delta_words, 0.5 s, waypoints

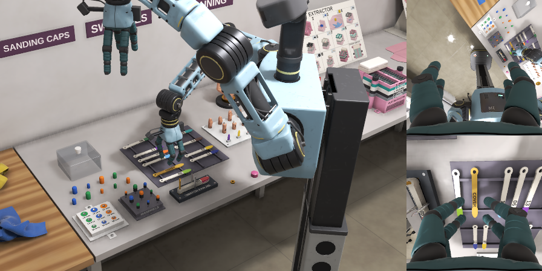R -84 1102 1546, 1 100 0, -58 1 81, 32, tips 19 -24 131, 19 24 131, -19 24 131, -19 -24 131. L -175 545 1158, 0 100 0, 8 0 100, 112, tips 19 66 131, 19 -66 131, -19 -66 131, -19 66 131. Base. Camera 1168, 2 55 84, 100 -3 0

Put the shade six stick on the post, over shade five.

R left 66 down 35 away 80 tipaway 0t500500500i500500500m500500500r500500500 L right 0 tipaway 0 B500500500
